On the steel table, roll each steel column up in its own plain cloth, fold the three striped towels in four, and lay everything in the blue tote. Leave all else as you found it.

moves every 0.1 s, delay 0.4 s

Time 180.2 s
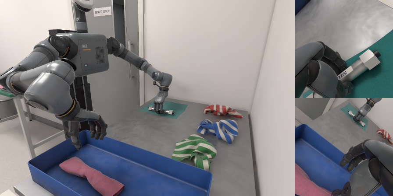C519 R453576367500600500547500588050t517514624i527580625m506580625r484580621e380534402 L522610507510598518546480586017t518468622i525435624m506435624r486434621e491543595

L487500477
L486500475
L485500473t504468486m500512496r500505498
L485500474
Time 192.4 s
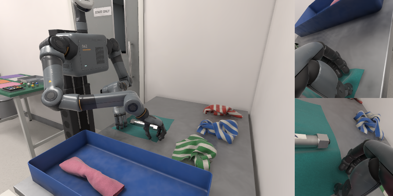C519 R511612427501600500596499529027t517526623i525568624m506571624r486568621e400560424 L463611456505600500472502596024t517472623i525432624m506431624r485431621e460574568

Rt500504499i500496499m500499500r501494500 Lt500497500i500502500m500501500r500505500
Rt500502500i500498500m500499500r500499500 Lt501488497i500506498m500503499
Rt500502500 Lt502480495i499510498m500505499r500504500
hold
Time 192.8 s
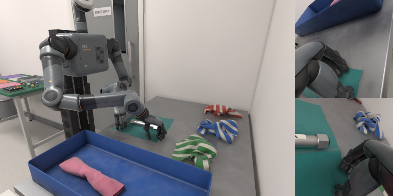C519 R511612427501600500596499529030t517523624i526571625m506570624r485570621e400560424 L463611456505600500472502596031t517476623i526429625m506429624r485429621e460574568

L500502500t501491498i500505499r500502500
Rt500501500 Lt499501501i500502500r500503500
Rt500503499i500497499r500495500 Lt499504502m500501500r500504500
Rt501509498i500494498m500498499r501493500 Lt499506503i500500501
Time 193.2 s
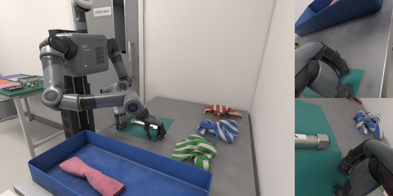C519 R511612427501600500596499529027t517525623i525568625m506569624r486568621e400560424 L463611456505600500472502596017t518467621i525434624m506432624r486434621e460574568

Rt501516496i499490498m500496499 Lt499505502i500499501m500500501r500502500
Rt500501500i500501500m500499500r500499500 Lt500504502m500500501r500502500
Rt500504499i500498500m500498500r500499500 Lt500503501
Rt499492502i500505501m500500501r500504500 Lm500501500r500502500
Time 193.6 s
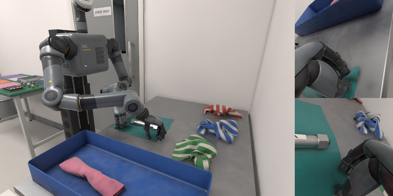C519 R511612427501600500596499529027t517525624i525568625m506569624r486568621e400560424 L463611456505600500472502596007t518460620i525437623m506435623r486437621e460574568

Rm500501501r500500499 Lt500503501r500501500
Rt500505499i500498499m500498499r500498500 Lt500504501r500498500
Rt501516495i499491497m500495498 Lt499506501r500496500
Rt502522492i499487496m500493497 Lr500495500
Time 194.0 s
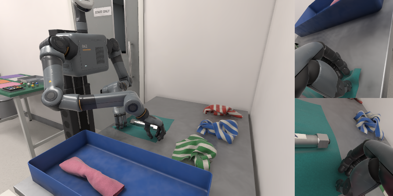C519 R511612427501600500596499529016t517533622i525564624m506567624r486563621e400560424 L463611456505600500472502596011t517464622i525438624m506436624r486440621e460574568

Rt502517493r500498500 Lt500503501i500498501r500501500
Rt499488505i501507503m500502502r500501500 Lt500495499i500502500m500501500r500504500
Rt499488505i500506502r500498500 Lt501487496i500506498m500504499
Rt500499501i500499500m500500501r500501500 Lt502482494i499509497m500505498
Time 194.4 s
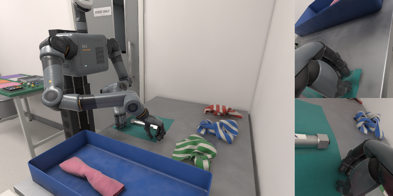C519 R511612427501600500596499529005t518540620i525559622m506563623r486562621e400560424 L463611456505600500472502596012t517466623i525437624m506436624r486438621e460574568

Rt500496502i500499501m500497501r500498500 Lt502482493i499510497m500506498
Rt500503500i500500501m500499500r500498500 Lt502487494r500501500
Rt500494502i500503501m500500501r500499500 Lt502487494i499509497m500503499
Rt500499500i500501500m500499500r500497500 Lt502488495r500502500
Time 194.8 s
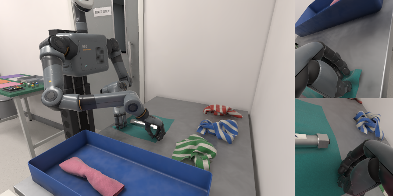C519 R511612427501600500596499529007t517538622i525561624m506563624r486561621e400560424 L463611456505600500472502596007t517462622i525439624m506438624r486440621e460574568

Rt500503499i500497499m500497499r500496500 Lt502490497i499508498m500502500
Rt501510497i499494498m500496498 Lt502493497i499507498r500502500
Rt502516494i499490497m500495498 Lt503488495i499510497m500504499
Rt502519492i499489496m500495498 Lt503486494i499511496r500502500
Rt499492503i500504502m500501502r500502500
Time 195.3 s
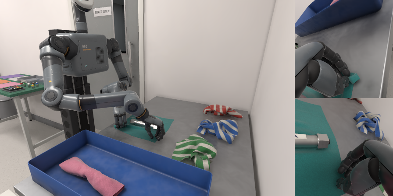C519 R511612427501600500596499529008t517536623i525561624m506561625r486559621e400560424 L463611456505600500472502596000t517455620i525442623m506442622r486442621e460574568

Rt500492503i500503501m500503502r500499500 Lt503487495i499510497
Rt501502500i500497499m500499500r500502500 Lt503488495
Rt500496501i500501500m500501500r500500499 Lt502489496i499509497r500501500
Rt500504499i500498500m500498500r500498500 Lt503485493i499511495m500505498
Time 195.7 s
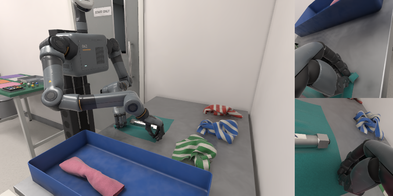C519 R511612427501600500596499529000t517547619i524556623m506555622r487556621e400560424 L463611456505600500472502596000t517455620i525442623m506443623r487444621e460574568

Rt499496502i500502501m500500501 Lt503484492i499512495
Rt499500502i500498501m500496501r500496500
Ri500498501m500496501r500495500
Rt500503501i500497501m500495500r500495500
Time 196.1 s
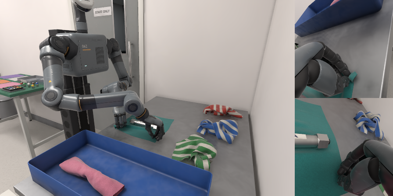C519 R511612427501600500596499529000t517542622i524557623m506557624r487557621e400560424 L463611456505600500472502596000t516455621i524442624m506443623r487445621e460574568

Rt500505500i500495500m500494500r500495500
Rt500505500i499494500m500494500
Ri499493499
Rt501508497i500495498m500497498
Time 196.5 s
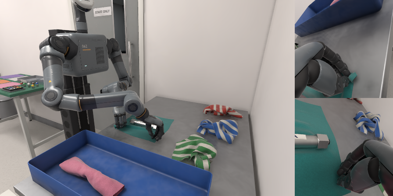C519 R511612427501600500596499529000t517541624i524556625m506553625r487551621e400560424 L463611456505600500472502596000t516455620i524442624m506443623r487446621e460574568

Rt502519493i499489496m500495497
Rt504529488i499485493m500492495
Rt504531487i499484493
Rm500491495
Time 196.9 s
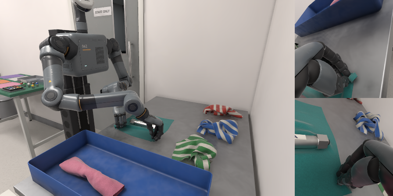C519 R511611427501600500596499529000t516542625i524552625m506548625r487548621e400560424 L463611456505600500472502596000t516455620i524443624m506443623r487446621e460574568

Rt505530487
hold
hold
hold
hold
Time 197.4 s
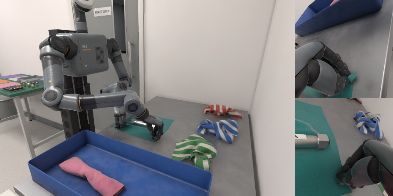C519 R511612427501600500596499529000t515543624i524550625m506548625r487548621e400560424 L463611456505600500472502596000t516455620i524443623m506443623r487446621e460574568

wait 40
R500500500
R500498500t504524490i499488495m500493496r500501500
R500497501t503508496i500498498m500501498r500505500
R500497501t502501499i500500499m500501500r500503500 Lm500506498
R500498501t501494500i500505500m500507500r499507500 Lt504484493
Rt501489500i501511501m500509500r499508500
Rt500488500i501512501m500508499r499508499
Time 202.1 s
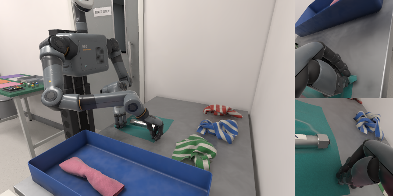C519 R511611427501600500596499529000t515543624i524550625m506549625r487548621e400560424 L463611456505600500472502596000t516455620i524443623m506443623r487446621e460574568

Ri501507500m500509500r499509500
Rt500495500 Lr500501500
Ri500500499
Li499512496
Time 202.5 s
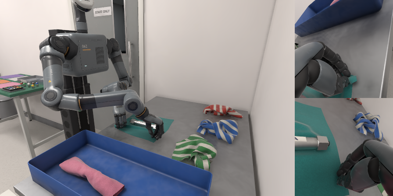C519 R511610428501600500596499529000t517539624i524556625m506555625r487555621e400560424 L463611456505600500472502596000t516455621i524443623m506443624r487446621e460574568

hold
Lt504483492
Rt500498500i500502500m500502500r500502500
Rt500497500i500503500m500503500r500503500
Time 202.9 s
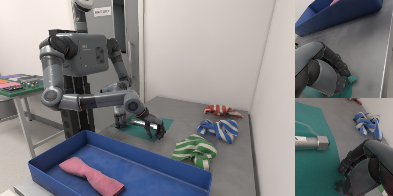C519 R511610428501600500596499529017t517530624i525564625m506564625r486564621e400560424 L463611456505600500472502596000t515455621i524443624m506443624r487447621e460574568

hold
hold
Rt500498500i500502500m500501500r500502500
Rt500497500i500503500m500503500r500503500
Rt500497500
Rr500502500
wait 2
Rt500498500i500502500m500502500r500502500
Rt500497500i500503500m500503500r500503500 Li499512495
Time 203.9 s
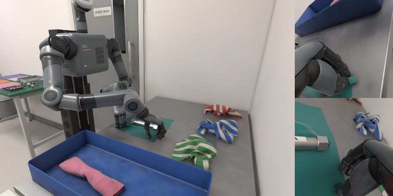C519 R511610428501600500596499529029t517524624i526570625m506570625r485570621e400560424 L463611456505600500472502596000t515455621i524443624m506443624r487447621e460574568

hold
hold
Rt500498500i500502500m500501500r500501500
Rt500496500i500503500m500503500r500503500
Rt500497500
hold
Rt500498500i500501500m500501500r500501500
Rt500497500i500503500m500503500r500503500
R500500501t500497500
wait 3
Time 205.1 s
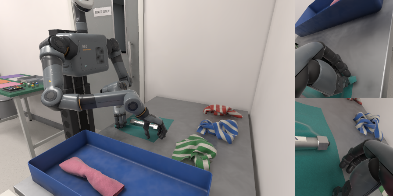C519 R511610428501600500596499529041t517518624i526575625m506575625r485576621e400560424 L463611456505600500472502596000t515455621i524443624m506443624r487447621e460574568

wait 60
R497501501
R495501501
R496502501
R499502500
R500504500
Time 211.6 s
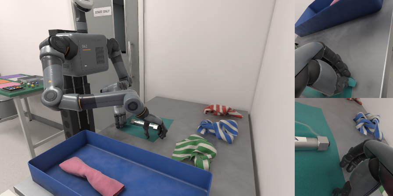C519 R511610428501600501596499529045t517516624i526578625m506578625r485578621e399560424 L463611456505600500472502596000t515455621i524444624m506443624r487447621e460574568

R501504500
hold
R500503500
hold
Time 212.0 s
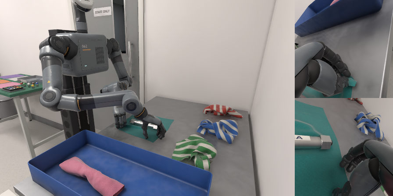C519 R509611428501600500596499529045t517516624i526578625m506578625r485578621e398561424 L463611456505600500472502596000t515455621i524444624m506443624r487447621e460574568

hold
hold
Rt501501500
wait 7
Rt501502500i500499500m500499500r500499500
Rt501504500i500498500r501494500
Rt501511498i500494499m500497499
Rt501518497i499491499m500495499
Rt501518497i499491499m500494499r500497500
Rt500514497i499492499m500494499r500497500
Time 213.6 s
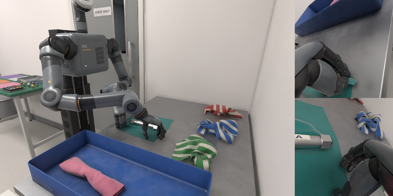C519 R510612428501600500596499529046t517515624i526578625m506578625r485578621e399561424 L463611456505600500472502596000t515455621i524444623m506443624r487447621e460574568

Rt500505500i500496500r500495500
Rt500498501m500497500r501494500
hold
Rt499494502i500502501m500500501r500499500
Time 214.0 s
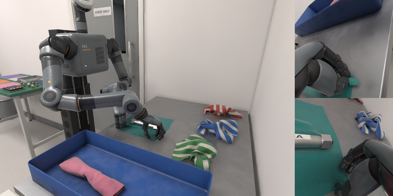C519 R509612428501600500596499529022t518532621i525568624m506572624r485571621e398561424 L463611456505600500472502596000t515455621i524444623m506443624r487447621e460574568

Rt499492502i500505501m500502501r500504500
Rt499490502i501506501r499506500
R500502500500500500500t499491501
Rt500491501m500501500
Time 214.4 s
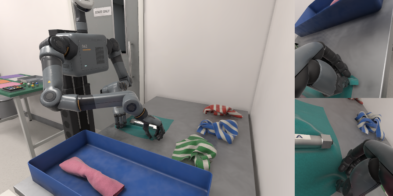C519 R510612428501600501596498529018t518532622i525565624m506569624r486565621e398561424 L463611456505600500472502596000t515455621i524444623m506443624r487447621e460574568

Rt500492501
Rt500493501
Rt500499501i500499500r500497500
Rt501509499i500495499m500498500r501494500
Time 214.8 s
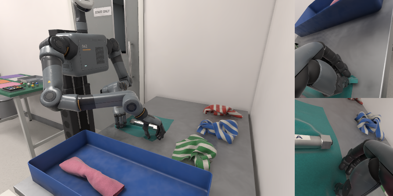C519 R510612429502600501596498529029t517525623i526571625m506571624r485571621e398561424 L463611456505600500472502596000t515455621i524444623m506443624r487447621e460574568

Rt501519496i499490498m500495499
Rt502524493i499487497m500493498
Rt501516496i499491498r500497500
R500501500t501512496i499492498m500494499r500496500
Rt500504499i500496499r500496500
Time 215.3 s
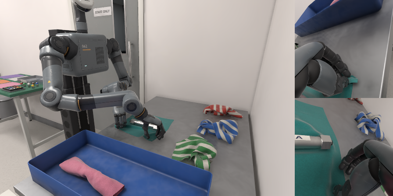C519 R510612429501600500596499529031t517523624i526570625m506571624r485569621e398561424 L463611456505600500472502596000t515455621i524444623m506443624r487447621e460574568

Ri500496499r500496500
Rt500502500m500498500r500496500
Rt501505499i500494499m500497500
Rr500498500
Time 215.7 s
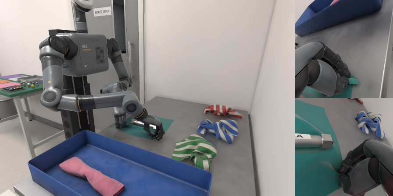C519 R509612429501600501596498529000t518545618i525558622m506562622r486563621e398561424 L463611456505600500472502596000t515455621i524444623m506443624r487447621e460574568

Rt501510496i499491497m500496499r500498500
Rt502511495i499490496m500496499r500498500
Rt502512495i499489496m500496499r500498500
Rr500498500
Rr500498500
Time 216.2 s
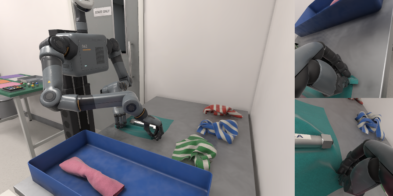C519 R509612429502600501596498529000t518545619i524558623m506559622r486558621e398561424 L463611456505600500472502596000t515455621i524444623m506443624r487447621e460574568

Rt502512495i499489496m500496499
hold
Ri499488496r500499500
Rt502512495m500495499
Rm500495498r500498500
Rt503513494i499488495
Rt503514494i499487495m500495498r500498500
hold
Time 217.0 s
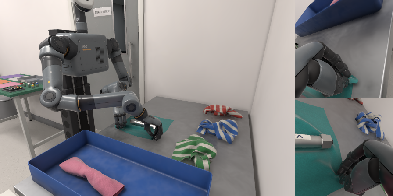C519 R510612429502600501596498529000t517547619i524556624m506556623r487554621e398561424 L463611456505600500472502596000t515455621i524444623m506443624r487447621e460574568

hold
Rm500494498
Rt503514493i499487495r500499500
hold
Rt503515493
Rm500494497
hold
hold
Ri499487494
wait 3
Ri499487495
hold
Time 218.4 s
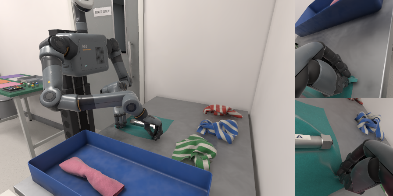C519 R510612429502600501596498529000t517547620i524555624m506556624r487551621e398561424 L463611456505600500472502596000t515455621i524444623m506443624r487447621e460574568

hold
Rr500499500
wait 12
R501497500 L500497501
R501492501499500501500 L501492502499500501500
R503487503498500501500t503515493m500493497 L502488503
R503486505498500501500 L501486505498500501500
R504485507496500502500 L503485507497500502500
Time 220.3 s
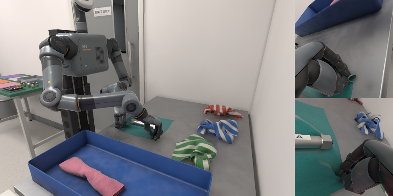C519 R509612429501600501596499529000t516548620i524554624m506556624r487550621e398561424 L463611456505600500472502596000t515455621i524444623m506443624r487447621e460574568

R505484509495500503500i499487494 L505484508495500503500m500507497
R507484512494500503500 L506484510494500503500
R508485514494500503500 L507485513494500503500
R507487515494500503500 L507487513494500503500
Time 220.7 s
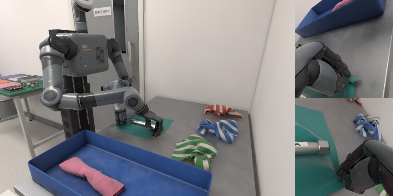C519 R510607430500600498596501529000t516548620i524554624m506555624r487550621e399560424 L463606457504600497472504596000t515455621i524444623m506443624r487447621e460574570

R507488514495500503500 L507489513495500503500
R507491514495500503500 L507491513495500503500
R508492514495500503500 L507492513495500503500
R508494515495500503500 L508495514495500503500
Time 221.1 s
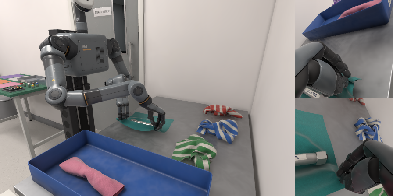C519 R514599436495599488595508529000t516548620i524554624m506555624r487550621e406558424 L466598463499599487471512595000t515455621i524444623m506443624r487447621e460573579

R508496515495500503500 L508496514495500503500
R508499515494500503500 L507500514495500503500e500491522
R508501514494500503500 L508501514494500503500
R508503515494500503500 L507503513494500503500
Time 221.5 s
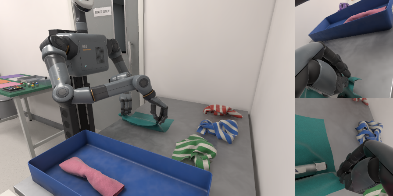C519 R517596441490598480595515528000t516548620i524554624m506555624r487550621e413557426 L469595468494598480471518594000t515455621i524444623m506443624r487447621e460571588

R508504515494500503500 L507504513494499503500
R507505514494500503500 L506506512494500504500
R506506513494500503500 L506506511494500504500
R506506511495499502500 L506507510495500503500
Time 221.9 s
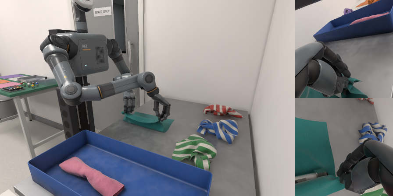C519 R520596447486595472594522526000t516548620i524554624m506555624r487550621e420555430 L472595474490595471470524592000t515455621i524444623m506443624r487447621e459567598

R504506509495500502500 L505507509496500502500
R504507507496500502500 L504508507496500502500
R504509507496500502500 L503509506496500502500
R503510507496500502500 L503510506496500502500
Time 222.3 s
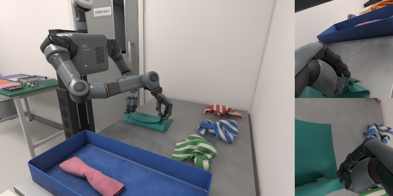C519 R523598452482592465593527524000t516548620i524554624m506555624r487550621e425554434 L474597478486592464468530590000t515455621i524444623m506443624r487447621e458564604

R502509505496500502500 L503510506496500502500
R501506503 L502506503
hold
hold
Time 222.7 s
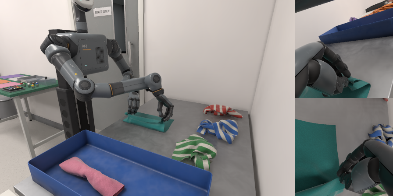C519 R524602455479589459592532522000t516548620i524554624m506555624r487550621e429553438 L476601481483589459467535588000t515455621i524444623m506443624r487447621e458561608

R500499501 L499500502
hold
hold
R500499502
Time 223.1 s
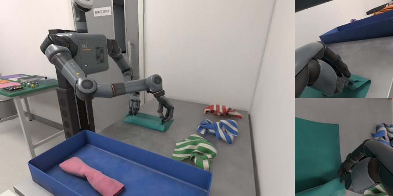C519 R524604456478587457592534521000t516548620i524554624m506555624r487550621e430553440 L477603481482588456467537587000t515455621i524444623m506443624r487447621e458560610

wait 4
R499499501
hold
hold
hold
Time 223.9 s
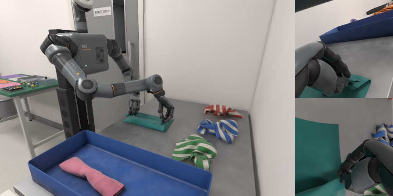C519 R525604456478587457592534521000t516548620i524554624m506555624r487550621e430553440 L477603481482588456467537587000t515455621i524444623m506443624r487447621e458560610

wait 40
R499500502 L499500502501500500500m500507497
R499500503t503507497i499492497m500496498r500502500 L500501502502500499500t504490496i499507497m500504498r500498500
R500501503t501493502i500501500m500502500r499508500 L500501501502500499500t503504501i500499500m500499500r499494500
R501502503t501488503i500504500m500503500 L501501500502500499500t502511503i500496501m500498500r499493500
R501502502t501481503i501509500m500509500r499511500 L501501500503500499500t503517503i501491501m500493500r499491500
Rt501490503i500504501m500504501r500504500 L500501499503500498500t501512502i500495501m500497500r500497500
R500501500t500491501i501507501m500507501r499507500 L500501498502500498500t500510501i501493501m500493501r499494500
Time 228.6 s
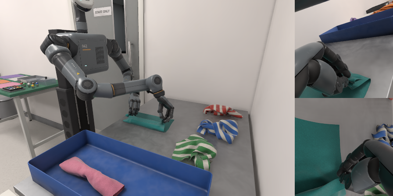C519 R525604456478587457592534522000t516547620i524555624m506555624r487553621e431553440 L477603482483589458467535588000t514455621i524444623m506442624r487445621e458560610

R500502500t500497500i500503500m500502500r500503500 L500501499502500499500t500502500i500498500m500498500r500498500
R500502501t500493500i501508500m500507500r499508500 L501501500503500499500t500505500i501494500m500494500r499493500
R501502502t500499500i500501500m500501500r500501500 L501501500503500498500t500501500i500499500m500499500r500498500
R503501505t500495500i501505500m500505500r500505500 L503501502505500497500t500504500i500496500m500496500r500495500
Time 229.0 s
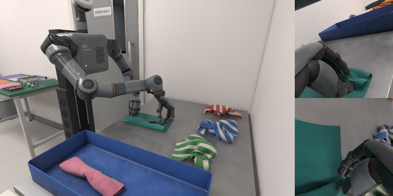C519 R525605457478587456592534522013t517532624i525561625m506562624r486561621e431553441 L477604482484591461468533589016t517470624i525437625m506437624r486438621e458561609

R505500508t500498500i500502500m500501500r500501500 L506500505507500496500t500502500i500498500m500498500r500498500
R505499509t500495500i500505500m500504500r500504500 L507499506508500496500t500504500i500496500m500496500r500496500
R505499509t500498500i500502500m500502500r500501500 L507499506508500496500t500502500i500498500m500498500r500499500
R505500509t500497500i500503500m500504500r500503500 L507499505508500495500t500503500i500497500m500497500r500498500
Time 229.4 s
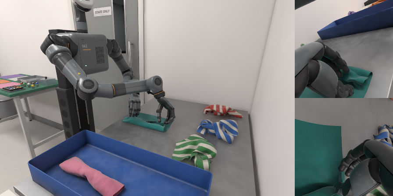C519 R525606457478587457592534521023t517527624i525566625m506567625r486567621e431553441 L478605482486593465469529590024t517474624i525433625m506433625r486432621e458562608

R504499508i500501500m500502500 L507498505508500495500
R501492505504500498500t500497500i500503500m500503500r500504500 L508493502507500496500t500503500i500498500m500497500r500497500
R498485501508500495500i500502500r500502500e492500484 L510488500506500496500
R497482498510500494500t500497500i500503500m500503500r500503500e488501480 L511486499506500496500t500503500i500498500m500498500r500497500
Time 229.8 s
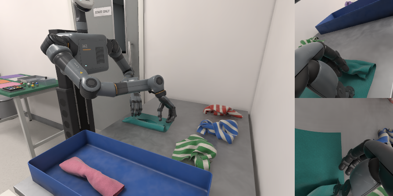C519 R528606461478587457592534521030t517524624i526570625m506570625r485570621e433552444 L481605485492597476470520593031t517477624i526429625m506429624r485429621e461561607

R497482498511500495500e488503484 L510486499507500497500i500498500
R497482499511500495500t500497500i500503500m500503500r500503500 L510485499507500497500t500503500i500497500m500498500r500498500
R498483499509500495500 L510486500506500497500m500498500r500498500
R498490499506500497500m500501500 L506491500
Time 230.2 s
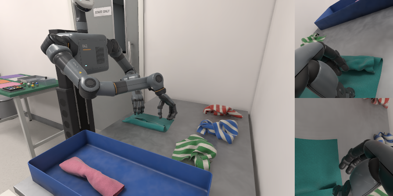C519 R528601463483592465593526524036t517521624i526573625m506574625r485574621e431552440 L486601486499599487471512595037t517480624i526427625m506426625r485426621e467560604

R499497500
R500500501500500500500
hold
R499501500500500499500t500499500 L502500502500499500500
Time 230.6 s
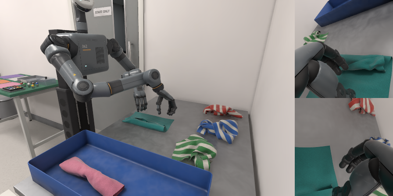C519 R527595463489597477595517527041t517518624i526576625m506576625r485576621e428554437 L490595486503600495471505596041t517482624i526424625m506424625r485424621e472559601

R494503497504500496500 L512497509501497500500
R488506495508500493500m500501500 L523495516501494500500t500501500i500499500m500499500
R485507494509499491500 L527494518501492501500
R485507495509499491500t500499500i500501500r500501500 L527494517501492501500r500499500
